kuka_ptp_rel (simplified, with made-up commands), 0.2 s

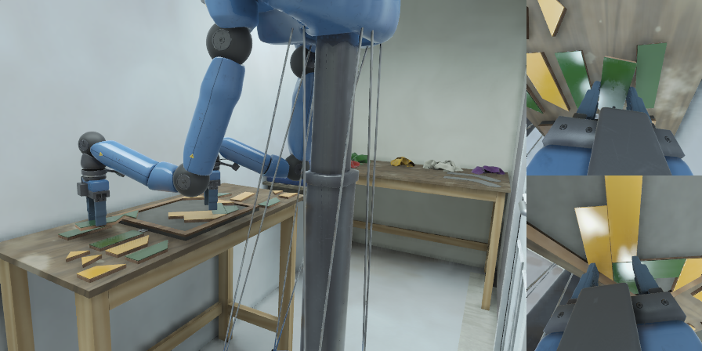R joints -43 -2 116 0 -114 -10, 321 8 47, 0 0 -100, 80 -60 0, 62. L joints 17 11 100 0 -111 58, 479 340 46, 0 0 -100, 97 -25 0, 49. Torso joints 746. Base. Camera -517 992 388, 53 -83 -18, -84 -54 2

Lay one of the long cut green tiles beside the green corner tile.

R: PTP_REL {A1 4.48, A2 -3.71, A3 3.93, A4 0.13, A5 -0.17, A6 -9.33}
L: PTP_REL {A1 -3.01, A2 0.70, A3 -0.86, A4 -0.02, A5 0.15, A6 -13.10}
L: GRIP(39.4)
